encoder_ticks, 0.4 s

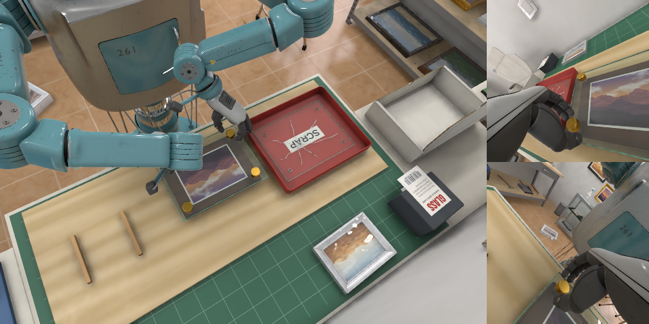R joints 101 15 -106 84 126 -95 -124, 397 -82 67, 0 0 -100, -99 -16 0, 34, tips 15 22 124, 24 71 125, 6 72 125. L joints 106 18 -110 128 66 -104 150, 396 108 66, 0 0 -100, -76 -65 0, 34, tips 15 -22 124, 24 -72 126, 7 -71 126. Torso joints 286. Base. Camera 770 -123 768, -36 28 -89, 51 86 6
3201,2214,838,3001,3482,966,637,34,15,22,124,24,71,125,6,72,125,3250,2257,792,3500,2800,868,3753,34,15,-22,124,24,-72,126,7,-71,126,286,0,0,2048

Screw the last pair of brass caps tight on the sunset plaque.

3202,2214,837,3002,3481,968,640,25,15,27,124,23,66,125,6,68,125,3250,2256,791,3502,2799,867,3755,23,15,-28,124,24,-66,126,7,-65,126,286,0,0,2048
